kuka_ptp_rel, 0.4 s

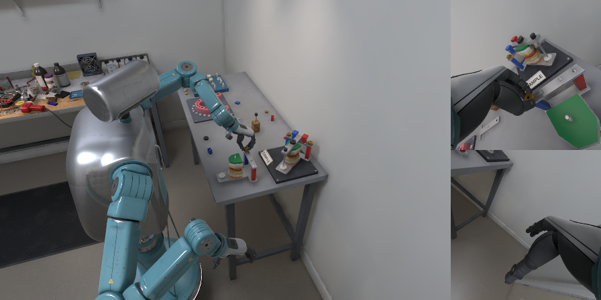R joints -26 47 44 144 58 -86 18, 317 -395 111, -9 0 -100, 100 0 -9, 96, tips 15 -12 123, 21 106 124, 4 106 125. L joints 108 31 -111 109 53 -70 94, 542 116 116, 0 1 -100, -100 -7 0, 12, tips 16 -34 123, 23 -62 124, 5 -61 124. Torso joints 269. Base. Camera 200 -837 963, 19 74 -65, 96 -28 -4

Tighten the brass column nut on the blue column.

R: PTP_REL {A1 -0.01, A2 -0.03, A3 0.18, A4 0.05, A5 0.13, A6 -0.08, A7 -0.03}
L: PTP_REL {A1 4.12, A2 6.61, A3 -6.14, A4 -4.24, A5 17.20, A6 29.30, A7 -47.54}
L: GRIP(0.0)
L: SET_thumb({thumb_x -1.0, thumb_y 4.7, thumb_z 4.0})
L: SET_index({index_x 0.2, index_y -2.9, index_z 1.9})
L: SET_middle({middle_x 1.1, middle_y -3.2, middle_z 2.5})
